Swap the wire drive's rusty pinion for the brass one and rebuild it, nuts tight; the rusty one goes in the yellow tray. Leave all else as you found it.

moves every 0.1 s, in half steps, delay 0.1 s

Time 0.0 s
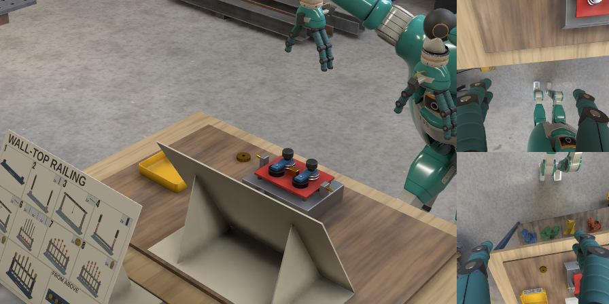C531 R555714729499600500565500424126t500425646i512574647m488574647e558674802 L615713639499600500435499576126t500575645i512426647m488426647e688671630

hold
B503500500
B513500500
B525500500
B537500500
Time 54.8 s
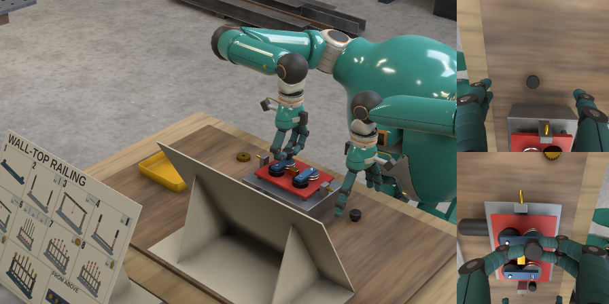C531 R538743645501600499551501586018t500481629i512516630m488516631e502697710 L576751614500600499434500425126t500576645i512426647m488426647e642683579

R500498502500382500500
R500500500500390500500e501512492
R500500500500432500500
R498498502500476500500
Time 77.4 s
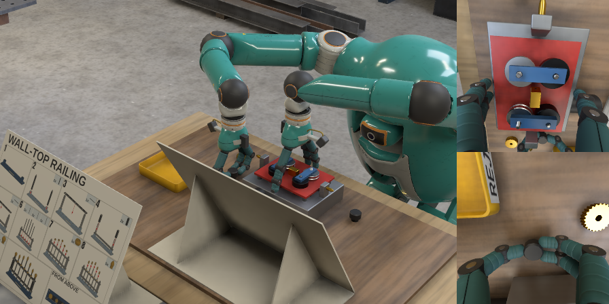C531 R504766656500600499566500575019t500480629i512516630m488516630e494710731 L541751637500600499435499424126t500576645i512426647m488426647e603680597

L500500500
Rt500505498i500495498m500495498 Lt500495500i500504500m500504500
Rt500502499i500498499m500498499 Li500505500m500505500
Rt500499500i500501500m500501500 Lt500495500i500505500
Rt500498500i500502500m500502500 Lt500496500i500504500m500504500
Rt500497500i500503500m500503500 Lt500496500i500504500m500504500
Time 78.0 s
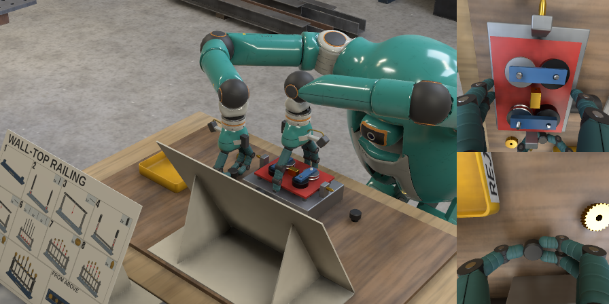C531 R505766656500600499566500575021t500479629i512517631m488517630e494710731 L541751637500600499435499424122t500570646i512431647m488431647e603680596

Rt500496500i500504500m500504500 Li500504500m500504500
Rt500490500i500511500m500512500 Lt500497500i500504500m500503500
Rt500492500m500510500 Lt500499500i500499500m500499500
Rt500495500 Lt500493502i500506501m500505501
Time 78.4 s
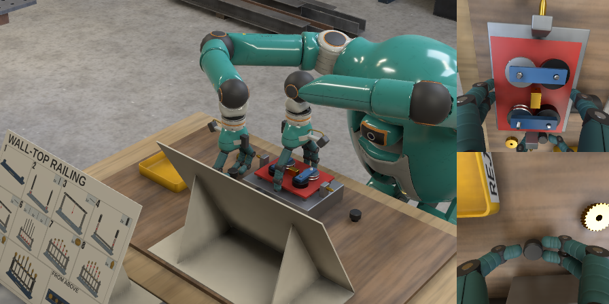C531 R505766656500600499566500575031t500474629i512522631m488522631e494710731 L542751637500600499435499424115t500567646i512435647m488435647e603680596

Lt500484504i500514503m500513503
L500498500t500476503i500520503m500519503
L500492500
L500486500t500476502i500520502m500519502
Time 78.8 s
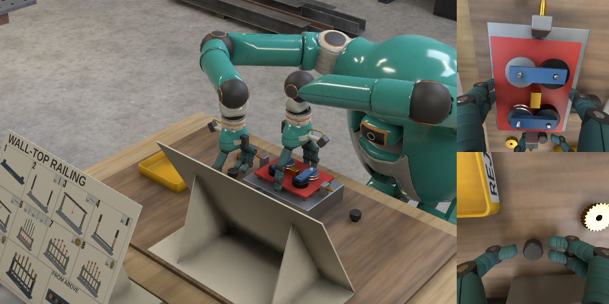C531 R505766656500600499566500575043t500469629i512529631m488529631e494710731 L541751637500600499435499424112t500565647i512436647m488436647e603680597

L500480500
L500474500
L500474500
L500476500
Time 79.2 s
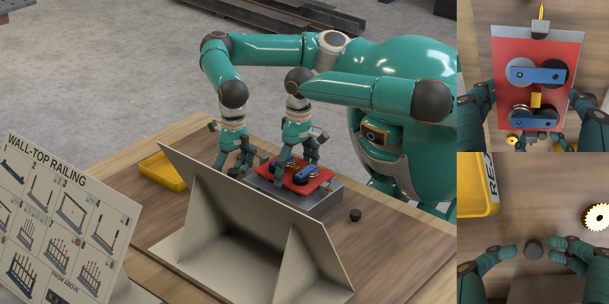C531 R504766656500600499566500575043t500469629i512529631m488530631e494710731 L541748637500600499435499424111t500565647i512436647m488436647e604679597

L500472500
L500470500
L500466502
L504462498
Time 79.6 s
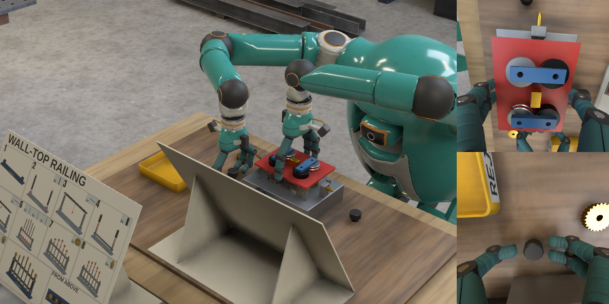C531 R504766655500600499566500575043t500469629i512529631m488530631e494710731 L541743637500600499435499424111t500565647i512437647m488436647e605677597

L517464487
R500498500 L533472473
R500482500 L544482462
R500462500 L552490454
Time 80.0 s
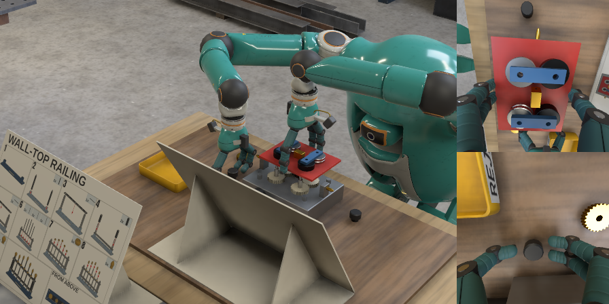C531 R504766656500600499566500575043t500469629i512529631m488530631e494710731 L545737634500600499435499424111t500565647i512437647m488436647e609675595

R500434500 L556496453e563498468
R504414500 L554496453e563500471
R514400501 L554496453e563504471
R530404501 L556496453e565506474
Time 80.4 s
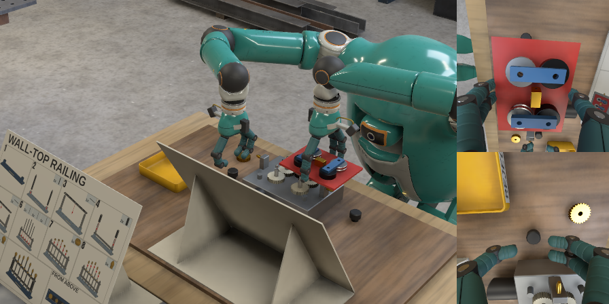C531 R505752655500600499566501575043t500469629i512529631m488530631e494705730 L557736624500600499435499424111t500565647i512437647m488436647e623675588

R558434499 L554496457e562506479
R584468500 L550496458e560510481
R584488502 L541494464e551508487
R570496500 L535494471e541506492
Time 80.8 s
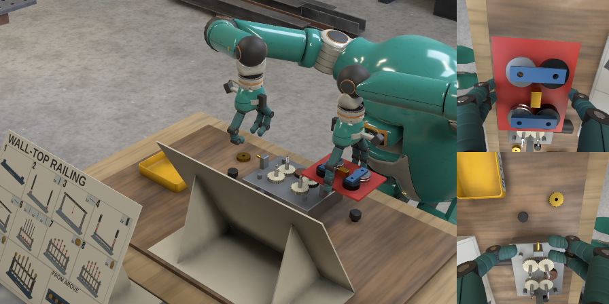C531 R517737655500600499566501575043t500469629i512529631m488530631e497697726 L568736614500600499435499424111t500565647i512437647m488436647e637677583

R550502500 L524496480e529504495
R532500501 L515496487
R516500501 L509496495
hold
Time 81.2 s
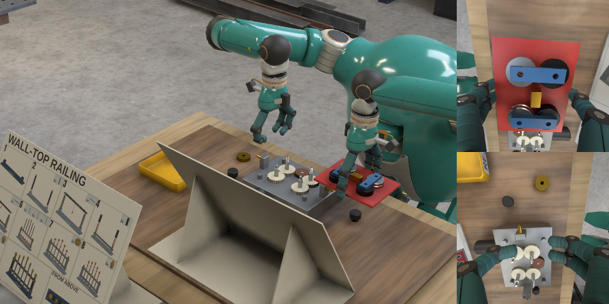C531 R528737655500600499566501575043t500469629i512529631m488530631e498696722 L574736609500600499435499424111t500565647i512437647m488436647e644678581

hold
hold
R509500493
R524500482
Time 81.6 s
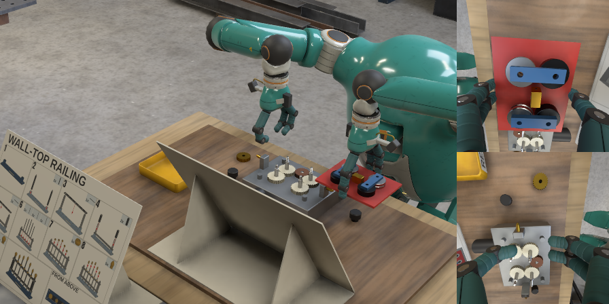C531 R529737655501600499566500575043t500469629i512529631m488530631e498696722 L574736608500600499435499424111t500565647i512437647m488436647e644678581

R541500468
R554502459
R560508453e528492436
R558518455
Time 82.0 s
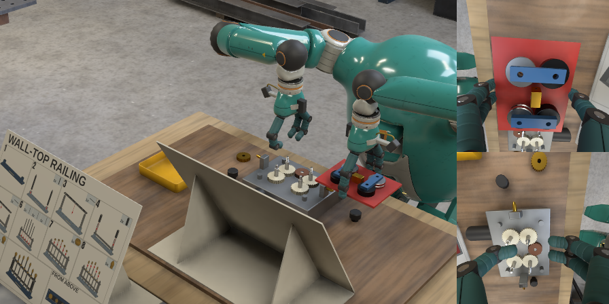C531 R539737648501600499566500575043t500469629i512529631m488530631e501695713 L574736608500600499435499424111t500565647i512437647m488436647e644678581

R541536470
R522550484
R509552495
R504548498
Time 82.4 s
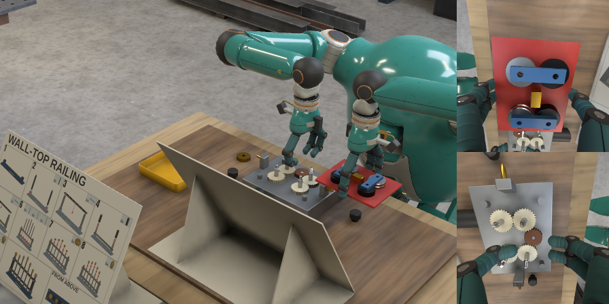C531 R547744642500600499566500575043t500469629i512529631m488530631e505698704 L575736608500600499435499424111t500565647i512437647m488436647e644678581

R500540500
R500532500
R500524502
R500516502
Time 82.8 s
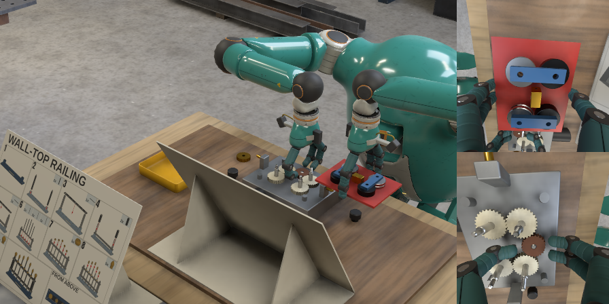C531 R547754641501600499566500575043t500469629i512529631m488530631e504703703 L574736608500600499435499424111t500565647i512437647m488436647e644678581

R500508500
R500502500
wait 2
Rt500507500i500495500m500495500
hold
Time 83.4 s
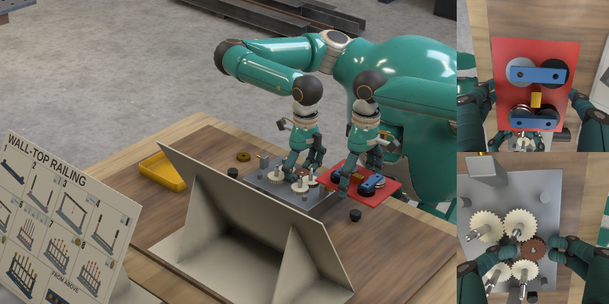C531 R547756641501600499566500575043t500469629i512529630m488529630e503704703 L574736608500600499435499424111t500565647i512437647m488436647e644678581

Rm500495500
Ri500495500m500495500
Ri500495500m500495500
Rt500501500m500495500
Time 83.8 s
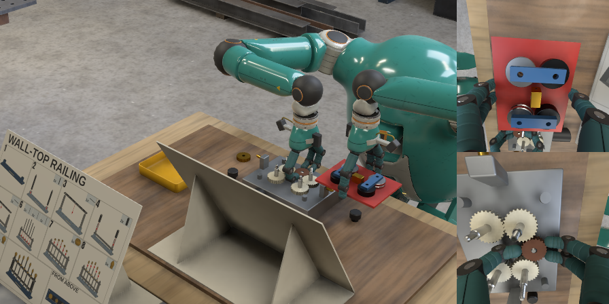C531 R547756641501600499566500575031t500476629i512524630m488524630e503704703 L574736608500600499435499424111t500565647i512437647m488436647e644678581

Rt500498500i500501500m500500501
Rt500502499i500498499m500498499
Rt500506497i500495498m500496498
Rt500509496i500493497m500494497
R500496500m500494497
R500490500t500509497i500492498m500492498e502484502
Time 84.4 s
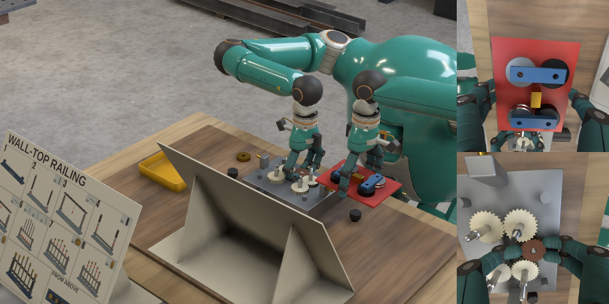C531 R547756641501600499566500575027t500477628i512521630m488521630e503704703 L574736608500600499435499424111t500565647i512437647m488436647e644678581

R500484500m500492497e502484502
R502482500i500492497
R500470500m500491497 L500496500
R500450500500502500500
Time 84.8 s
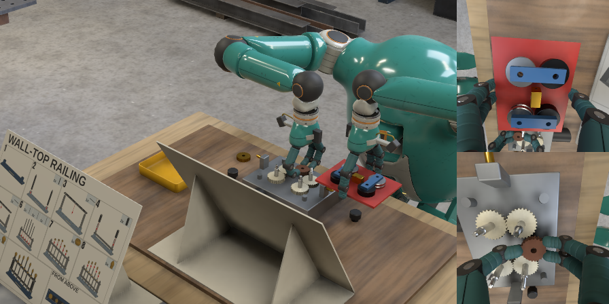C531 R547753641501600499566500575027t500477629i512521631m488521630e504702703 L574736608500600499435499424111t500565647i512437647m488436647e644678581

R486438505500510500500
R457436510500522500500
R430450516500532500500
R410476520500540500500e482488549
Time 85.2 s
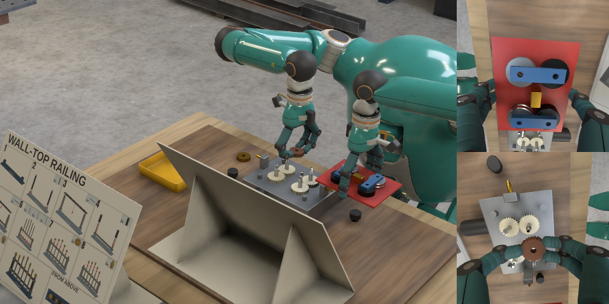C531 R541739643501600499574501567027t500477629i512521631m488521631e504696706 L574736608500600499435499424111t500565647i512437647m488436647e644678581

R398494521500548500500e479496554
R396500521500552500500e481500553
R398500521502556502500
R398500521502558502500
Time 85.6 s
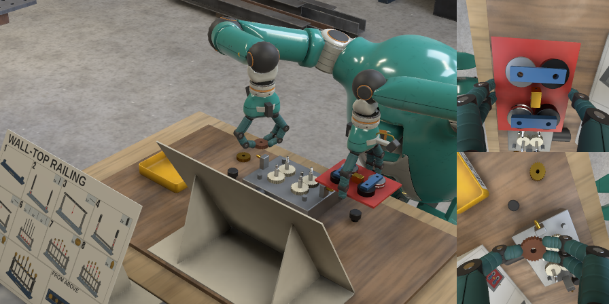C531 R518738647500600499594500535027t500477629i512521631m488521631e499695718 L574736608500600499435499424111t500565647i512437647m488436647e644678581

R398500521500558500500 Lt500477502i500521502
R396500521498560500500
R396498521500560502500
R396498521500558502500e499494514
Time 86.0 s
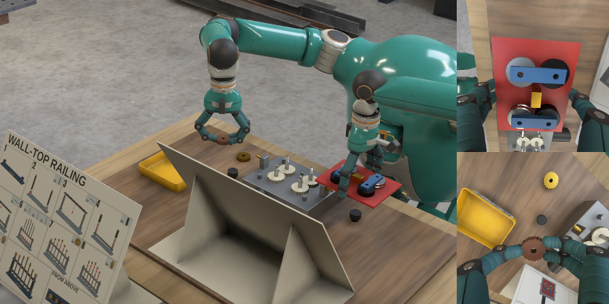C531 R495738652500600499599500490027t500477629i512521631m488521631e497696725 L574736608500600499435499424111t500565646i512437647m488437647e644678581

R398502521500554502500
R400508521500550502500
R414532516500546502500
R439560511500540500500
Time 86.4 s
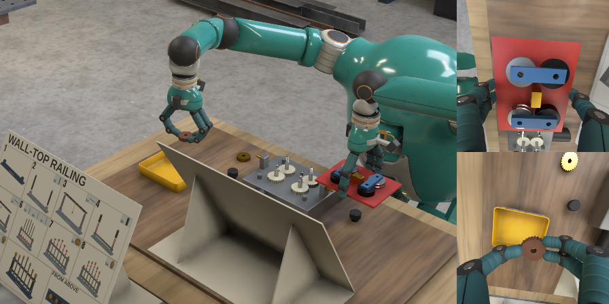C531 R472740657500600499587500451027t500477629i512521631m488521631e497696727 L574736608500600499435499424111t500565646i512437647m488437647e644678581

R463574507500530502500
R486570503500520502500
R498554502500510502500
R502538500e497508506
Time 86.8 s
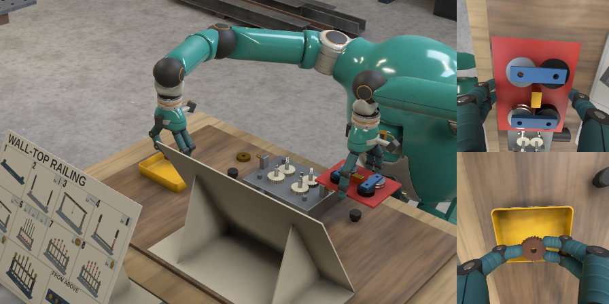C531 R466755658499600500575501434027t500477629i512521631m488521631e495703727 L574736608500600499435499424111t500565646i512437647m488437647e644678581

R502522500e499504506
Re500504504
hold
hold
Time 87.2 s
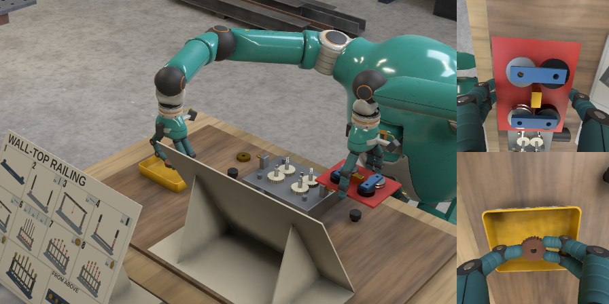C531 R466759658499600500575501434027t500477629i512521631m488521631e495705728 L574736608500600499435499424111t500565646i512437647m488437647e644678581

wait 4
R502508502t500508497i500491496m500491495
R502520502
R500530502
R500532502
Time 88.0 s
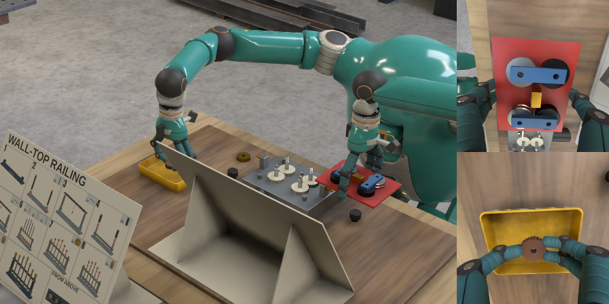C531 R466761658499600500575501434027t500477629i512521631m488521630e494706728 L574736608500600499435499424111t500565646i512437647m488437647e644678581

R500526502
R500516500
hold
R500502500
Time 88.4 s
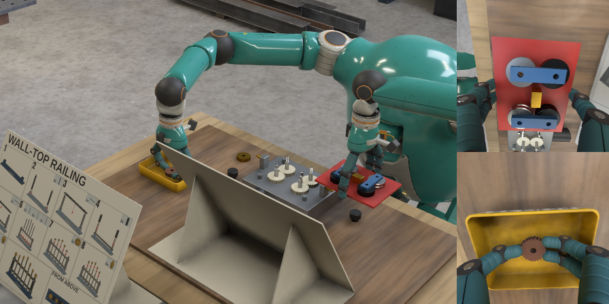C531 R466767658499600500575501434027t500477629i512521630m488521630e494709729 L574736608500600499435499424111t500565646i512437647m488437647e644678581

hold
hold
R500502500500502500500t500504498i500496498m500496498
Rt500501500i500499500m500499500
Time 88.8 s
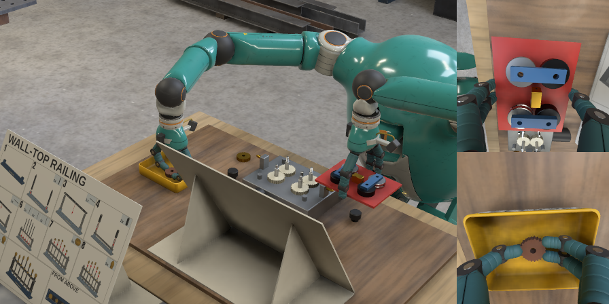C531 R466767658499600500575501434027t500477629i512520630m488521630e494709729 L574736608500600499435499424111t500565646i512437647m488437647e644678581

R500500500500502500500t500499500i500502500m500501500
Rt500497500i500503500m500503500
Rt500496500i500504500m500504500
R500498502t500493500i500508500m500507500
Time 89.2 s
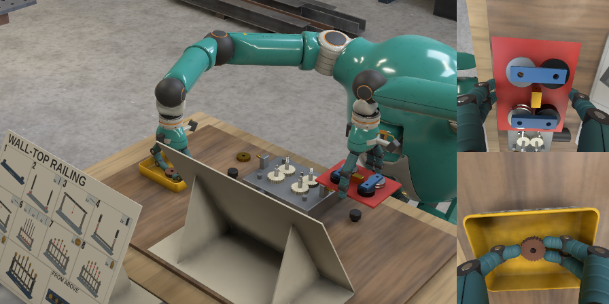C531 R466767658499600500574501433031t500474629i512522630m488523630e494709729 L574736608500600499435499424111t500565646i512437647m488437647e644678581

R500486502t500493500i500508500m500507500
R502466502500498500500t500497500
R512444505500488500500i500502500m500502500
R527436512500472500500t500501500e502464518
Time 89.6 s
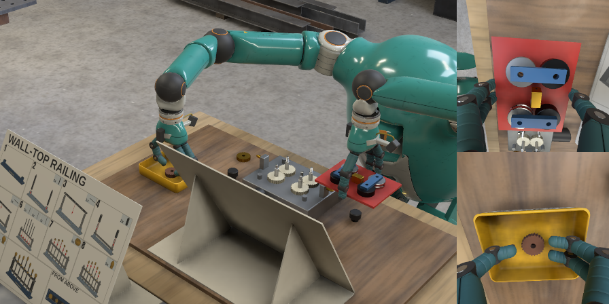C531 R466763658499600500575501434044t500468629i512530630m488529630e494708729 L574736608500600499435499424111t500565646i512437647m488437647e644678581

R556456525500448500500
R583484538500426500500
R594502545500412498500
R594500545500404498500e501494554
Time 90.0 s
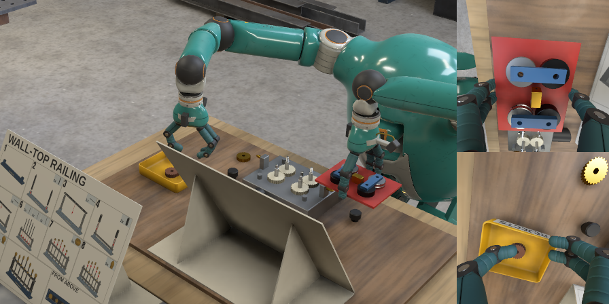C531 R480754665498600499596501474044t500469629i512530630m488530630e494703737 L574736608500600499435499424111t500565646i512437647m488437647e644678581

R595500543502400498500e504490549
R593500542502402498500
R591502542500412498500
R585506540500424498500
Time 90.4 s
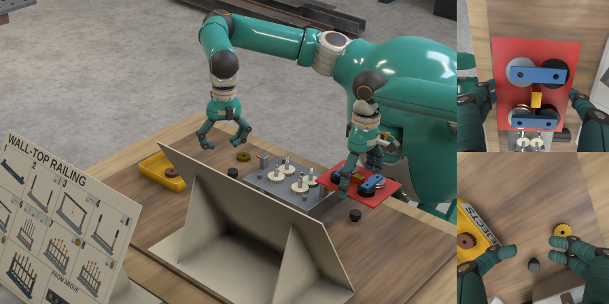C531 R500754674499600499589501545044t500469629i512530630m488530630e494702748 L574736608500600499435499424111t500565646i512437647m488437647e644679581

R560524529500444498500
R533540515500466498500
R514538505500484498500
R506528503
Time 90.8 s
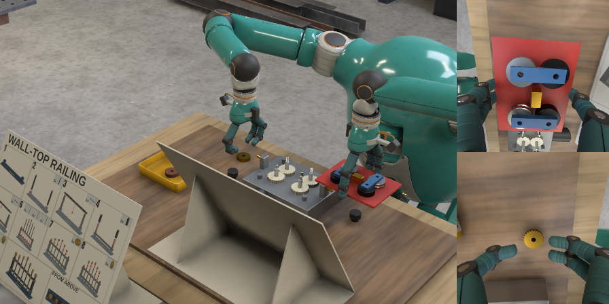C531 R512760679500600499567501574044t500469629i512530630m488530630e495703753 L574736608500600499435499424111t500565646i512437647m488437647e644679581

hold
R500504500
hold
hold
hold
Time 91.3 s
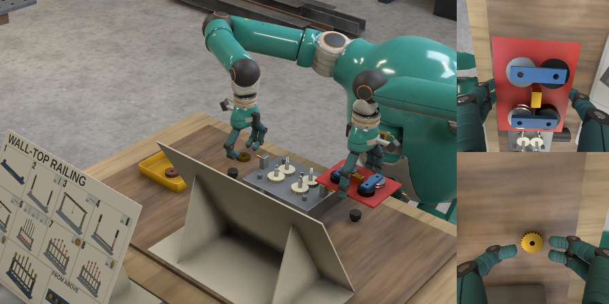C531 R512763679500600499566501575044t500469629i512530630m488530630e494705753 L574736608500600499435499424111t500565646i512437647m488437647e644679581

hold
R500506500
R500512498
R500518498
R500518500
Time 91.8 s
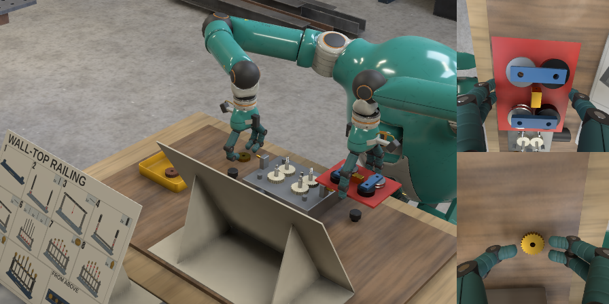C531 R512764679501600499566501575044t500469629i512530630m488530630e494706753 L574736608500600499435499424111t500565646i512437647m488437647e644679581

R502514500
R502510500e500496498
hold
hold
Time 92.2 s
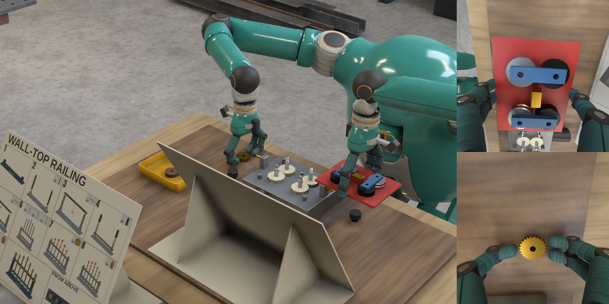C531 R512767678500600499566501575044t500469629i512530630m488530630e494706752 L574736608500600499435499424111t500565646i512437647m488437647e644678581

R500502502
Ri500500501
Rt500505501i500496501m500496501
hold
Rt500505500i500495500m500495500
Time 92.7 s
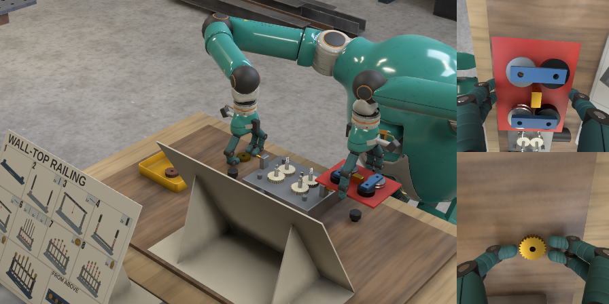C531 R512767678501600499566501575043t500469629i512530630m488529630e494706753 L574736608500600499435499424111t500565646i512437647m488437647e644678581

Rt500503500i500495500m500495500
Ri500495500m500495500
Rt500502500i500495500m500495500
Rt500503500i500495500m500495500
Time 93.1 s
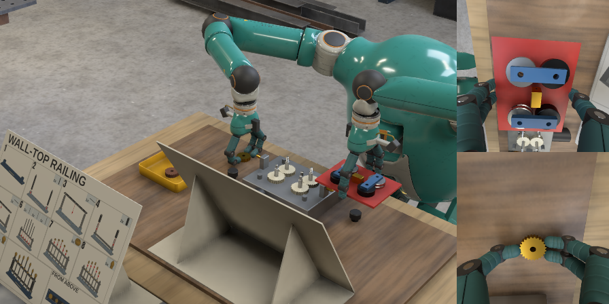C531 R512767678500600499566501575032t500474630i512523630m488523631e494706753 L574736608500600499435499424111t500565646i512437647m488437647e644678581

Rt500498500i500501500m500495500
Rt500500499i500499500m500499500
Rt500504498i500496499m500497499
Rt500509496i500493497m500495497
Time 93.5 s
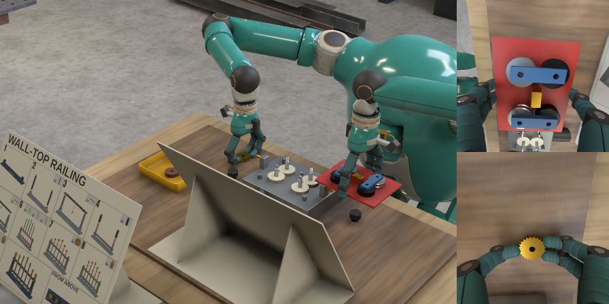C531 R512767679500600499566501575029t500474629i512522630m488519631e494706753 L574736608500600499435499424111t500565646i512437647m488437647e644678581

Rt500510496i500493497m500494497
R500498500t500507498i500494498m500494498
R500486500
R500466500
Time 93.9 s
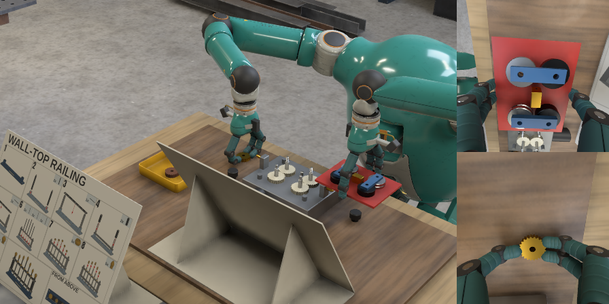C531 R512767679501600499566500575027t500476629i512521630m488519631e494706753 L574736608500600499435499424111t500565646i512437647m488437647e644678581

R500440500
R500420500t500507497i500493498m500494497
R502406496t500508497i500493497m500493497
R509404491502500500500t500509496i500492496m500492496
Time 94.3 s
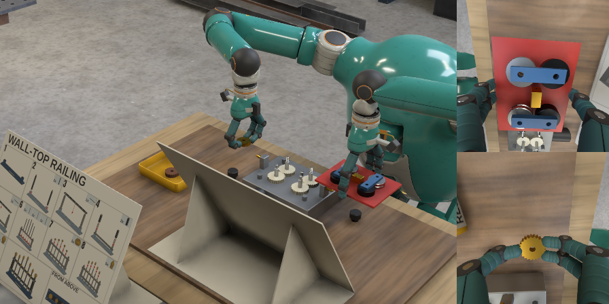C531 R512753678500600498566501575027t500476629i512521631m488519631e495702753 L574736608500600499435499424111t500565646i512437647m488437647e644678581

R529418470t500510496e504464452
R551442450e504468428
R564470435e504482414
R569488428e509488404
